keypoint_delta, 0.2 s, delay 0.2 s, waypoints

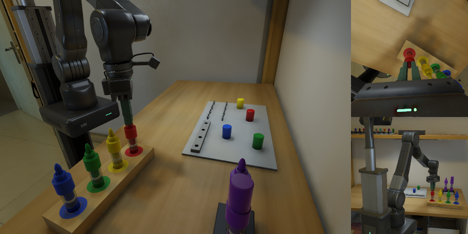R -141 226 464, 0 100 0, 18 0 -98, 10. Base. Camera 370, -2 44 90, 100 5 0

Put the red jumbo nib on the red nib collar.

R501500501497500511502500485 B500501500
